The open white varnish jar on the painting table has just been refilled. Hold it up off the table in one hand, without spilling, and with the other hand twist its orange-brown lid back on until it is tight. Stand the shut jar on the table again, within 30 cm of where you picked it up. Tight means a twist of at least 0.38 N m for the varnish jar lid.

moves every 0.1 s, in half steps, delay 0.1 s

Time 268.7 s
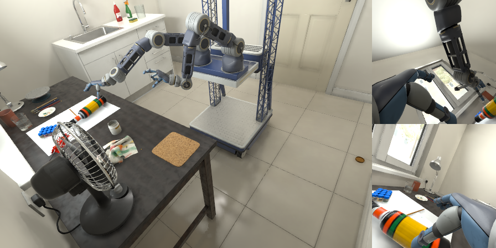C540 R327650522442575468420456541080t513490603i518589604m503590605r489590602e436597573 L425636516404526491526596503081t513510603i520410604m505410606r492466556e504573530

R501536501e500540500 L501536501e500540500
R501530501e501538501 L501530501e501536501
R501518501e501528501 L501518501e504524504
Le503512503
hold
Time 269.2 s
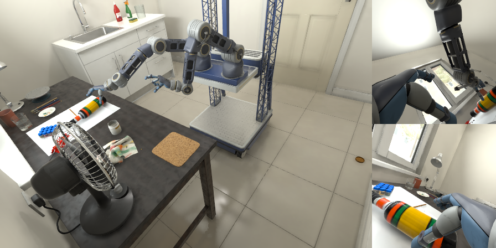C540 R327656522442575468420456541080t513490603i518589604m503590605r489590602e437605574 L425642517404526491526596503081t513510603i520410604m505410606r492466556e505581531

hold
hold
hold
R494510497
R485522492499500499500i500499500r500497500
R477536490t500510503i500495502m500497501
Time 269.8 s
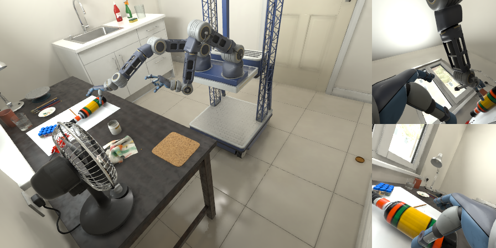C540 R326658521442575468420456541080t513490603i518589604m503590605r489590602e435609573 L425642517404526491526596503081t513510603i520411604m505410606r492466556e505581531

R474540490t500503501i500498501m500497500
R476540494t500513503i500491502m500495500r500499500
R483530498t500501500i500497500r500496500
R489520501t500501500i500501500m500500499
R494510500t500512501i500498500m500497500
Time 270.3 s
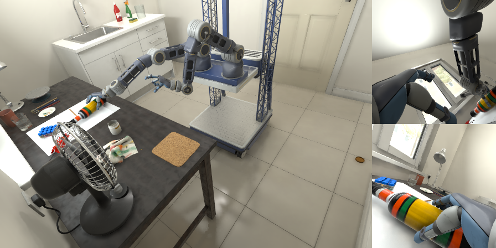C540 R320668519443575468420457541070t513499606i518579607m503585605r490585602e431625572 L425642517404526491526596503081t513510603i520410604m505410606r492466556e505581531

Rt500501500i500503499m500499500
Rt500513501i500496501m500494501r500497500
Rt501526498i500489501m500491500
Rt503543492i499479500m500486499
R501498501t503539492i499477500
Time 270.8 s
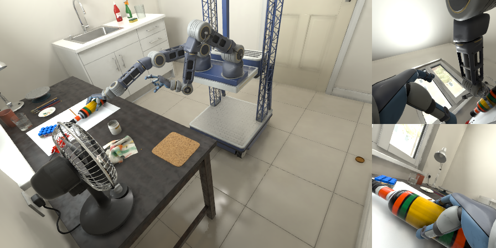C540 R320669519443575468420457541059t512508606i518579607m503579606r490581602e431626572 L425642517404526491526596503081t513510603i520410604m505410606r492466556e505581531

Rt503538490i499475499m500487499r500497500
hold
hold
R501494501r500493500
R501492501
R503488503
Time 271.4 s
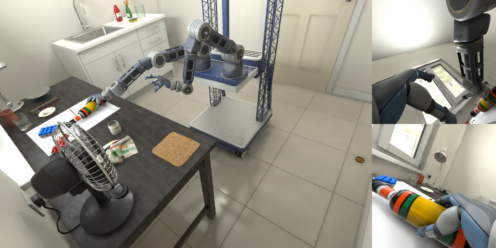C540 R319669519443575468420457541057t512508606i517578607m503578605r489578602e431627572 L425642517404526491526596503081t513510603i520410604m505410606r492466556e505581531

R503486503
R503484503t503539490r500496500
R503486503
R504484504
R504486504r500498500
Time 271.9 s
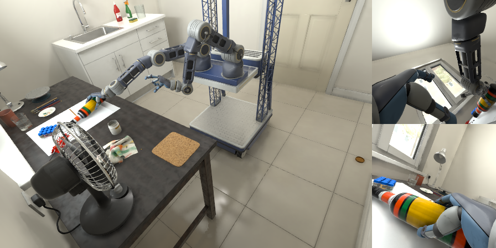C540 R320667519443575468420457541057t512508606i517577607m503578605r489577602e431623573 L425642517404526491526596503081t513510603i520410604m505410606r492466556e505581531

R503486503
hold
hold
hold
R503488503
R503480506
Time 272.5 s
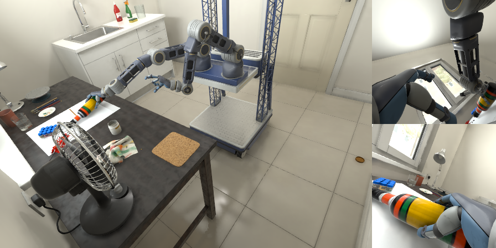C540 R320665520443575468420457541057t512508606i517577607m503578605r489577602e432622573 L425642517404526491526596503081t513510603i520410604m505410606r492466556e505581531

R505472507
R506470508
R506466508
R505466507
R505466507
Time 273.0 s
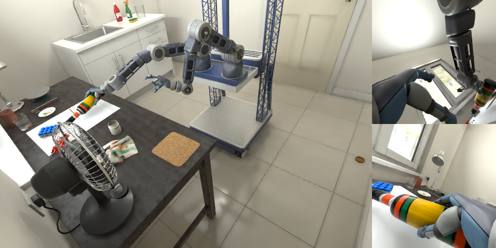C540 R321658521443575468420456541057t512508606i517577607m503578605r489578602e432615575 L425642517404526491526596503081t513510603i520410604m505410606r492466556e505581531

R506468508
R506472508
R503476506
R502484504
R503488503
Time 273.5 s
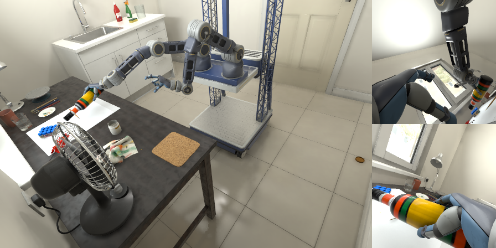C540 R321652523443576468420457541057t512508606i517577607m503578605r489578602e433610576 L425642517404526491526596503081t513510603i520410604m505410606r492466556e505581531

hold
hold
hold
hold
hold
R513488509496502499500 L503496500500502500500
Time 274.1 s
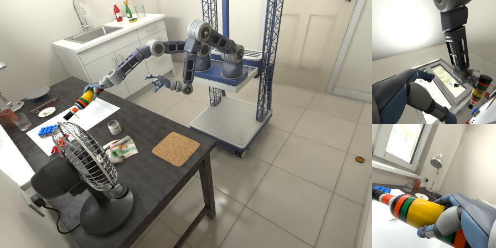C540 R321652523443576468420457541057t512508606i517577607m503578605r489578602e433609576 L425642517404526491526596503081t513510603i520410604m505410606r492466556e505581531

R523480516490506496500 L503496497
R533478511484512491500 L504494493500502500500
R540484507480516487500 L504494490500504500500
R544486502475520486500 L504494490499504499500
R545488498472522486500 L502494489500504497500
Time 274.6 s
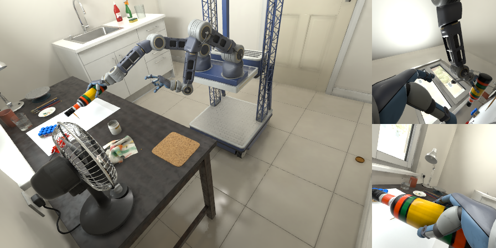C540 R329648525445575463422469554057t512508606i517577607m503578605r489578602e437598578 L426642515404527494527596502081t513510603i520410604m505410606r492466556e506580530

R544490494471522484500 L502492489500504497500
R542492492471520484500 L502492491501504499500
R542492492472520486500 L502494491500504500500
R542492492472522486500 L502494489499504499500
R543494491472522483500 L504492487500504497500
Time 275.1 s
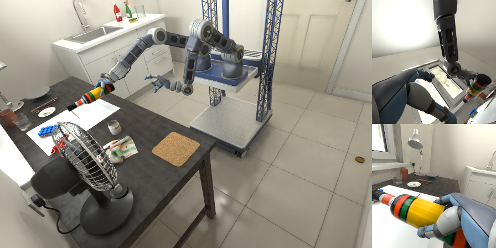C540 R340647522448572455432497573057t512508606i517577607m503578605r489578602e441591579 L426641512404528498528596501081t513510603i520411604m505410606r492466556e508580529

R542496492472520483500 L504492487500504497500
R542494490472520486500 L504494490499504499500
R540496488472522486500 L504494490500504500500
R540496488471522484500 L502494489501506499500
R541496491471520484500 L502494489
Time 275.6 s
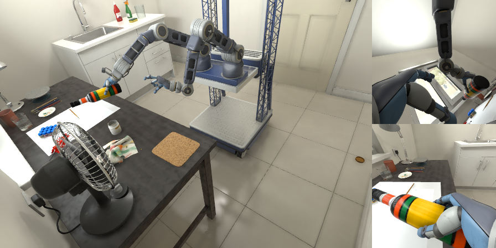C540 R351646519448567447450527582057t512508606i517577607m503578605r489578602e443586581 L427639509405530502530595500081t513510603i520410604m505410606r492466556e510579528

R542496490472520486500 L502492491499504499500
R542496487474522484500 L502492491499504499500
R539498487472522483500 L502494489500504497500
R540498488471520484500 L502494489500504497500
R540496488472520486500 L502492489499504499500
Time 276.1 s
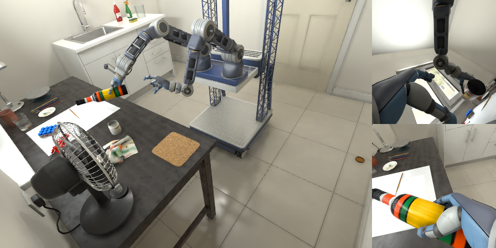C540 R362647515446560441473555579057t512508606i517578607m503578605r489578602e445582583 L427638505406532505532595498081t513510603i520410604m505410606r492466556e511579528

R540496488472520486500 L504492490500504500500
R539498487471522484500 L504494490501504499500
R542498487471522484500 L502494489500504497500
R540498485472520483500 L502494489499504499500
R539498487474520484500e513486504 L504492490499504499500
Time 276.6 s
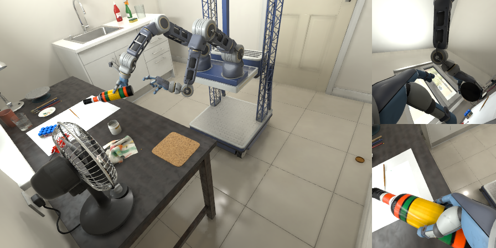C540 R373647511442552437498576565057t512508606i517578607m503579605r489578602e447578586 L427637502406534509534594497081t513510603i520410604m505410606r492466556e512579526

R540500485472520486500 L504492490501504499500
R543498485472520486500 L502492489501504499500
R540498488471522484500t502538490m502487499r501496501 L502494489500504497500
R540500485471522484500 L504494490499504499500
R540498485472520486500 L504494490499504499500
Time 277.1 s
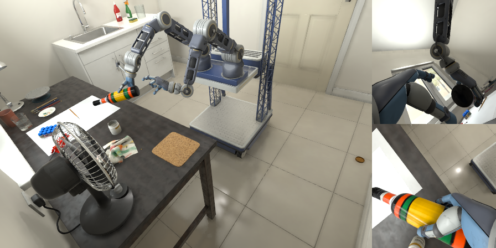C540 R383647507437544437522589540057t513509606i517578607m503579605r489578602e451574588 L428635499407536513535593495081t513510603i520410604m505410606r492466556e513579525

R540498485474520484500i499475499r501494500e501492514 L501494490500506497500
R536498487475518486500e496494513 L501492490
R531498487478516488500e499496510 L501494493500502500500
R524498492484512491500e499498507 L503494494500502500500
R517498496490508493500e497500506 L503496497500502500500
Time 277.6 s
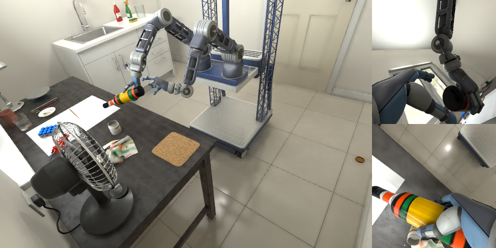C540 R393647503431539439538591515057t513509606i517578607m504579605r490577602e451572591 L428634497408537516536593494081t513510603i520411604m505410606r492466556e513580524

R510496498494504497500e497500503
hold
Rt500538490m500487499r500495500
hold
hold
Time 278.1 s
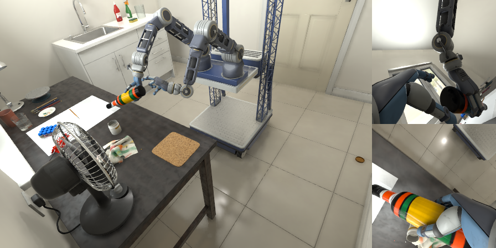C540 R394647503430538439541591510057t514509606i517579607m503579605r490577602e451571592 L428634496408537516536593494081t513510603i520410604m505410606r492466556e513580524

Li499500500r500500501
Lr500501511
Li498500500m499500500r499494531
Lm498500500r498463544
Rt499538490i500474499r501496500 Lr498448534
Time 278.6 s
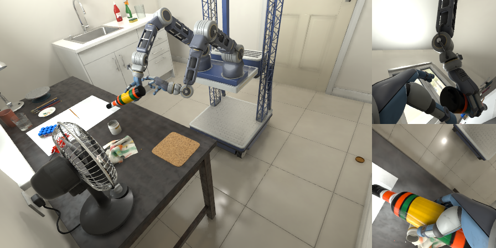C540 R394647503430538439541591510057t514509606i517579607m503579605r489577602e451572592 L428634496408537516536593494081t513510603i519410604m505410606r491465579e513580524

Lr499456514
Lr500475500
Rr500494500 Lr500489498
L500498500
L490504502499502499500
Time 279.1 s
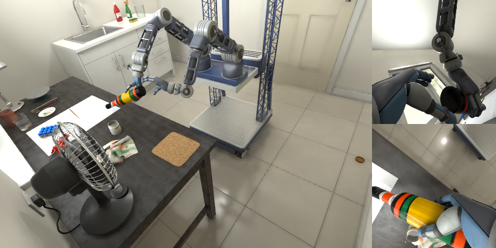C540 R394647503430538439541591510057t512509606i517578607m503579605r490578602e451572592 L428634496408537516536593494081t513510603i518410604m503410606r490411602e513580524

L476510505500504497500
L465514509500506497500
Rr501495500 L458518510498504496500r500503500
L454520512500502497500t500491502i499505502m500503500
L455518511500502497500t500498501i500503501r500502500
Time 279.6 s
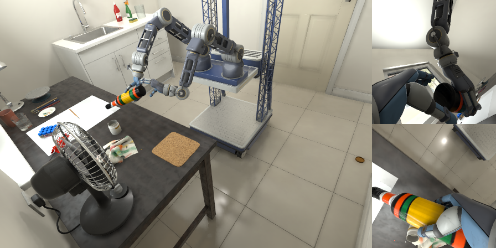C540 R394647503430538439541591510057t512509606i517578607m503579605r490578602e451571592 L419638498410539519539592492081t513510603i518411604m503410606r490412602e508586524

L462514509
L471510508t500499500i500503500m500504500r500503500
L480508507t500492502i500503501m500501500
L489504503t500498500i500502500m500503500r500502500
L496500502t500493501i500504501m500501500
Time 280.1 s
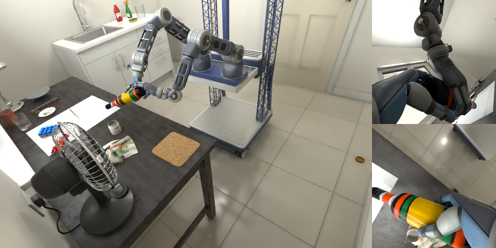C540 R394647503430538439541591510057t512509606i518578607m503579605r490578602e451571592 L411642499411540520539592491075t513503605i518416606m503415606r490416602e504590524

Lt500486501i500508501m500504500r500504500
Lt500503499i500499499m500501499r499500500
Li500496499m500504500r500505500
Lm500505500r500505500
Lm500505500
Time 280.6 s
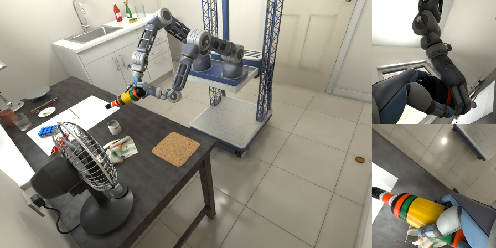C540 R394647503430538439541591510057t512509606i518578607m503579605r490578602e451572592 L410642500411540520539592491073t513503605i518417605m503419605r489420602e503590524

Lt500501500m500505500r500505500
Lm500505500r500505500
Lt500491501i500505501m500502500r500501500
Lt501472500i499515502m500506499
Lt502457495i499524501m500511499
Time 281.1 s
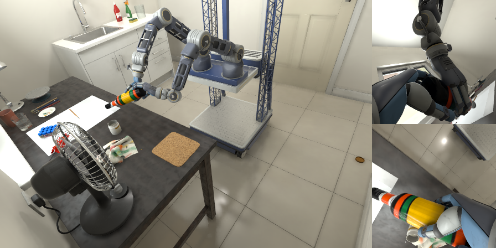C540 R394647503430538439541591511057t511509606i518578607m503579605r490578602e451571592 L410642499411540520539592491067t513500605i518419606m503423605r489425602e504590524

Lt503458492i499524500m500516498
Rt502538491r500494500 Lt502460490i499523498m501520497r500502500
Li499523498r500503500
hold
Rt503538490r500496501 Lt502460489
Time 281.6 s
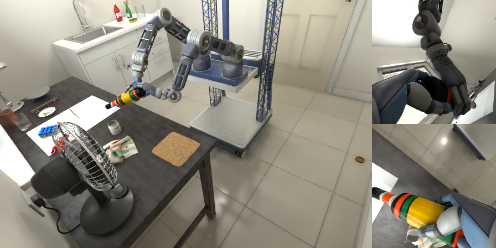C540 R394647503430538439541591511057t512508606i517578607m503579605r489578602e451572592 L410642500411540520539592491057t513493605i518425606m503423605r489426602e504590524

R501498501t501520498i500487501m501493500r500498500 Lr500507500
Rt499500500i500500501m500500501r501500500
Rt499498500i500502500m500502500r500502500
Rt499496501i500503500m500504500r500504500 Lr501504500
Rt500489499i500504499m500508499r500511500 Lr501502500
Rt501488498i500506498m500509499
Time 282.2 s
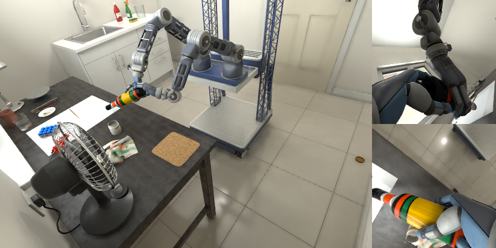C540 R394647503430538439541591510066t511504606i518583606m503583606r489582602e451571592 L410643499411541520540591491057t514494605i517425606m503424605r489428602e503590524

Rt501490498i500506498m500505500r500505500 Lt501459489r501504500
Rt501493498i500505498m500501500 L501496501500500503500
Ri500505498
Ri500501499 Lt500458489r500502500
Ri500499500
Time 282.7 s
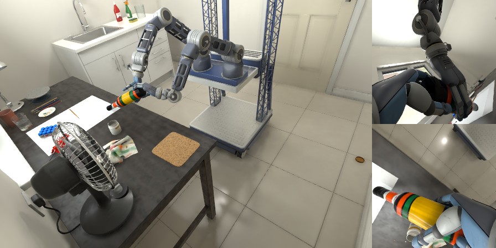C540 R394647503430538439540591510080t513492604i518589604m503589605r489589602e451571592 L410643499411540520540591491057t514494605i517426606m503425605r489428602e503590524

Rt500499500
Lr501504499
Ri500503499
L503496503
Ri500504499 Lr501502500
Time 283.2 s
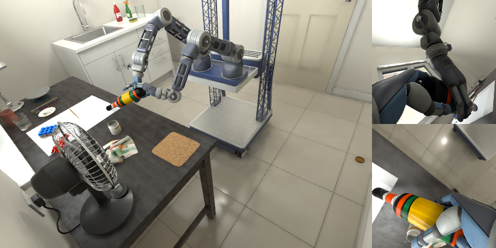C540 R394647503430538439541591510080t512490603i518586605m503589605r489589602e451571592 L410643499411540520539591491057t512494605i517426606m503425605r489428602e503590524

Ri500502499
R502496510
R504492525 Lr500504500
R508486545 L506492500
R510484563 L515486498500498500500
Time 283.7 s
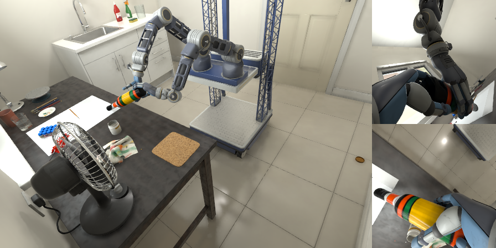C540 R394647506430538439540591510080t512490603i518589604m503589605r489589602e453569596 L410642500411541520540591491057t512494605i517426606m503425605r489428602e504590524

R512484576 L528478496499496499500
R514486580e516472563 L538470494497496497500r501502500
R515488579e516474563 L549464491498494496500
R515492579e520476559 L562456489500490494500
R515492579e520480561 L576450485498486493500r500504500
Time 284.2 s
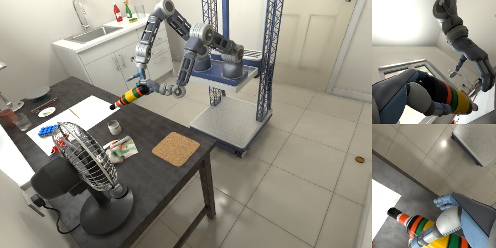C540 R398643527430538439540591510080t512490603i518589604m503589605r489589602e458560612 L420636498412545515544589492057t512494605i517426606m503425605r489428602e512578527

R518494578e521482560 L584448482500482492500
R516498571e521484554 L592450479500476492500
R514500559e515492546 L597454477500470492500
R510500542e509496535 L595460473501466490500t502458489r501502500
R508498527 L591466474501466490500
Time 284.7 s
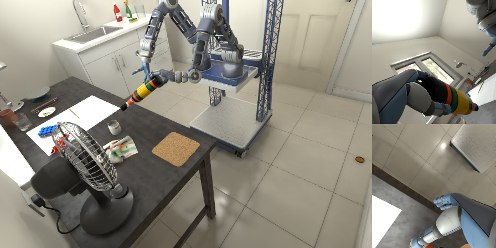C540 R401643545430538439540591510080t513490603i518589604m503589605r489589602e463557626 L444624491415553496553585503057t512494605i517426606m503425605r489428602e528561539

R505498515 L587472473501464493500r501504500
L584476473501462493500
L581480473501464493500
L581484473503464494500
L578486474504462496500
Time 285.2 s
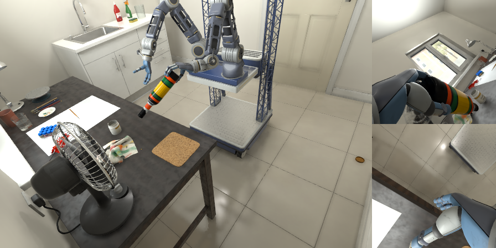C540 R402643548430538439540591510080t513490603i518589604m503589605r489589602e464557627 L467618483426560469556580524057t512494605i518426606m503425605r489428603e541552553

L578488474503462494500
L579490472503462494500
L584492471503462497500
L586494470503464497500
L591496469504464496500
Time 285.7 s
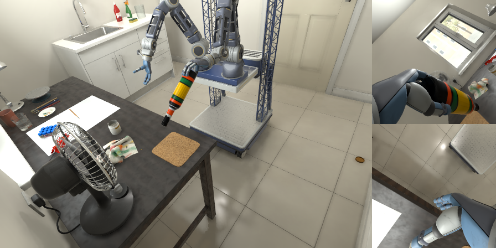C540 R402643548430538439541591510080t513490603i518589604m503589605r489589602e464557627 L490617474445565449547576546057t512494605i518426606m503425605r489428603e549548562

L593498469504462496500
L598502467504462498500
L599506466504464498500
L599506468503466497500
L600508470503466497500
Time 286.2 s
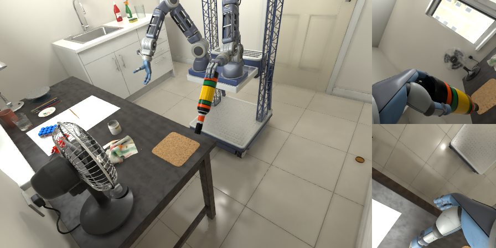C540 R402643548430538439541591510080t513490603i518589604m503589605r489589602e464557627 L517618465467570437531571563057t512494605i518426606m503425605r489428603e553547566

L600512470503468500500
L601516473503470500500
L601516475503470500500
L601520478501472499500
L601522481501472499500
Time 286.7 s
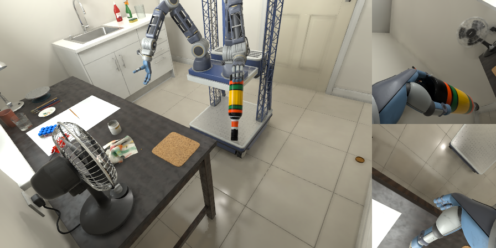C540 R402643548430538439541591510080t513490603i518589604m503589605r489589602e464557627 L545623457487573433511568572057t512494605i518426606m503425605r489428603e554548561

L601524484501472499500
L601526487500474500500
L602530492500476500500
L602532495500476500500
L600534499500474500500e496520445
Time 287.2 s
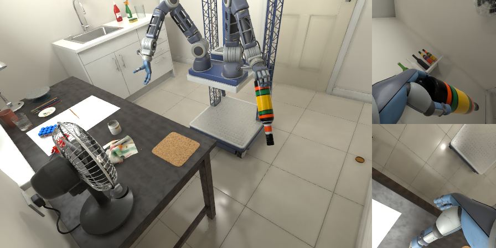C540 R402643547430538439541591510080t513490603i518589604m503589605r489589602e464557627 L573632453504575434494566575057t512494605i518426606m503425605r489428603e554551549

L598536502500474500500
L597538507500476500500
L600538509499478499500
L598538511497478500500
L597542515497478500500
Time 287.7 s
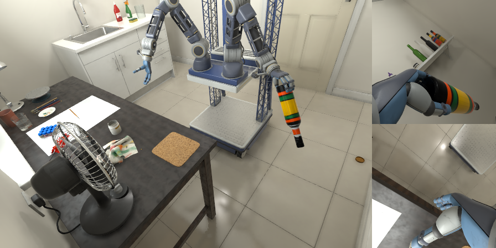C540 R402643547430538439541591510080t513490603i518589604m503589605r489589602e464557627 L600643454518575437477566572057t512494605i518426606m503425605r489428603e557559533

L596542520499478499500t503458489r500504499
L594542521499478499500
L592544524497478497500
L592544527497480497500r501501500
L592544530499480499500
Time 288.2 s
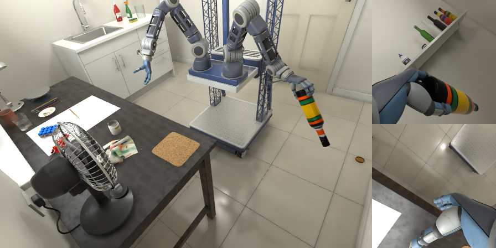C540 R402643547430538439541591510080t513490603i518589604m503589605r489589602e464557627 L626656460531575441464567565056t513494605i518426606m503425605r489428602e567571518

L592544532497480500500
L589544533497480497500r501504500
L591544534497480497500
L588544537497482497500
L588544540497482497500
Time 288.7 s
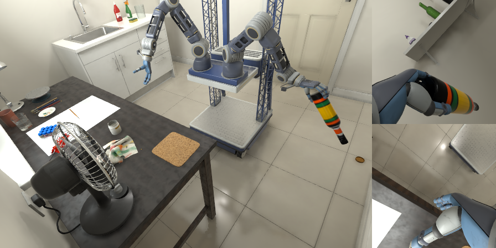C540 R402643547430538439541591510080t513490603i518589604m503589605r489589602e464557627 L652669469542574447453568556056t513494605i518426606m503425605r489428602e581585509

L587544541497482497500
L588542543497482497500
L587542544499482499500
L586542545499482499500
L584542547498482496500
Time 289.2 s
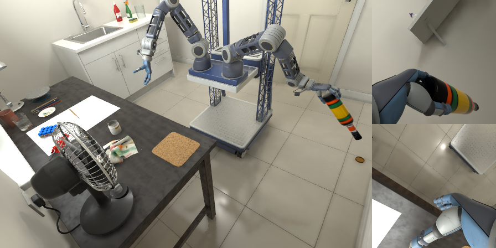C540 R402643547430538439540591511080t513490603i518589604m503589605r489589602e464557627 L676681480551573454445569547056t513494605i518426606m503425605r489428602e597600507

L586540548498482496500e550562502
L584540550497484497500
L583540551497484497500
L585538553498484496500
L585538553498484496500
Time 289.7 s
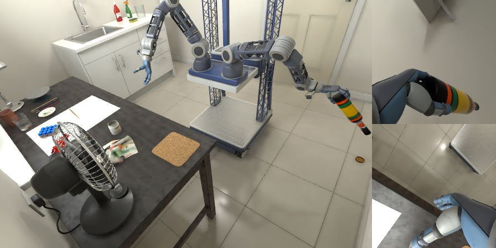C540 R402643547430538439541591511080t513490603i518589604m503589605r489589602e464557627 L699693494559571462439570537056t513494605i518426606m503425605r489428602e612616510

L583538554498482496500
L582538553500482497500
L582538553500484497500
L582538556498486496500
L578536554498486496500
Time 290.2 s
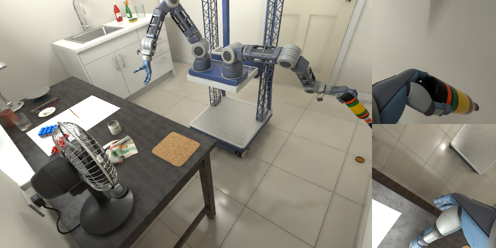C540 R402643547430538439541591511080t513490603i518589604m503589605r489589602e464557627 L722705509566570471436572527056t513494605i518426606m503425605r489428602e626632520

L569532546498486496500
L557526538497488497500
L548520533499490499500
L538514527500494497500
L526510519500496497500t501458489r500503500
